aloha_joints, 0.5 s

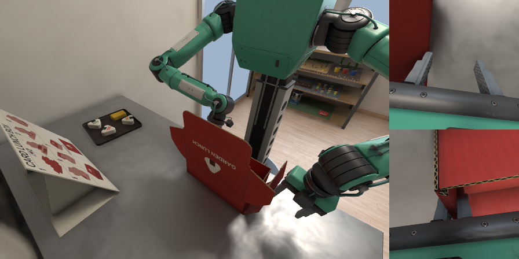R joints 61 17 -93 105 30 -86 92, 540 19 42, 50 0 -87, 1 100 0, 9. L joints 56 63 -70 99 87 -74 32, 552 349 81, -1 -27 -96, 0 96 -27, 68. Torso joints 726. Base. Camera 940 350 570, -58 -54 -62, -68 73 0
[0.977, 1.094, -1.219, 1.732, 1.513, -1.290, 0.560, 0.62, 1.068, 0.301, -1.622, 1.825, 0.526, -1.509, 1.598, 0.08, 0.726, 0.000, 0.000, 0.000]

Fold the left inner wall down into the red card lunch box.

[0.870, 1.081, -1.145, 1.683, 1.849, -1.108, 0.358, 0.66, 1.061, 0.300, -1.627, 1.817, 0.519, -1.498, 1.601, 0.07, 0.727, 0.000, 0.000, 0.000]
